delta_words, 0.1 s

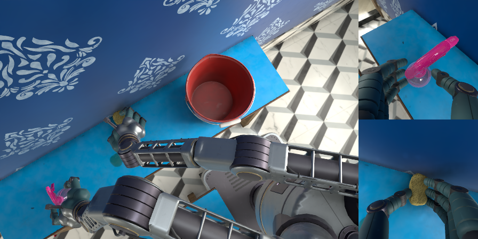R -249 1348 180, -25 86 44, 70 -16 70, 41, tips 0 -34 231, 37 29 233, 0 35 235, -37 34 234. L -494 1321 -162, -60 80 9, 15 0 99, 81, tips 0 56 232, 37 -46 235, 0 -53 235, -37 -47 235. Camera 1996, 1 99 15, 100 -1 0

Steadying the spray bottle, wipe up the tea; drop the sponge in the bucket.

R left 1 up 17 near 7 tipaway 0 close 15t500505499i500499500m500494499r500495499 L right 0 close 1t500500500i500506500m500501500r500500500
